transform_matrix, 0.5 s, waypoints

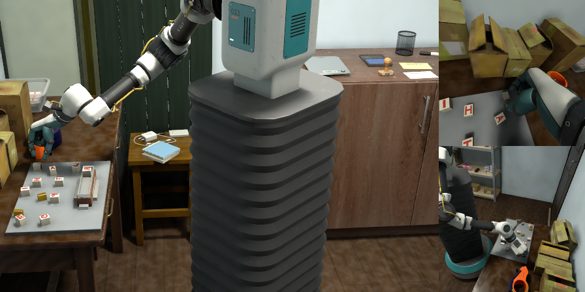R 335 -595 819, 32 10 -94, 29 -96 0, 16, tips 15 25 124, 15 69 126, 6 44 74, -10 40 66, -21 39 59. Base. Camera 1103 974 1712, -62 -63 -46, -72 70 1
matrix: 0.903 0.287 0.319 0.335 0.270 -0.958 0.098 -0.595 0.334 -0.003 -0.943 0.819; gripper: 0.016; thumb: 0.015 0.025 0.124; index: 0.015 0.069 0.126; middle: 0.006 0.044 0.074; ring: -0.010 0.040 0.066; little: -0.021 0.039 0.059
base: 0.000 0.000 0.000

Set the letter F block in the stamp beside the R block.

matrix: 0.734 -0.346 0.584 0.328 -0.275 -0.938 -0.211 -0.589 0.621 -0.006 -0.784 0.815; thumb: 0.015 0.024 0.125; ring: -0.010 0.040 0.067
